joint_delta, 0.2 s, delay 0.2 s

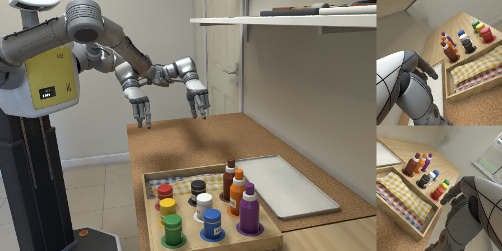R joints 113 11 -101 98 -102 100 -34, 502 53 202, 18 -16 -97, 74 -62 24, 60, tips 10 -1 134, 16 103 135, 7 47 80, -11 44 71. L joints 36 60 -33 122 58 -55 19, 641 218 203, 19 -16 -97, -74 63 -25, 61, tips 10 1 134, 16 -103 135, 7 -47 80, -11 -44 72. Torso joints 735. Base. Camera 1170 -872 568, -44 84 -32, 89 45 -4

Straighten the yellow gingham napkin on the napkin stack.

done
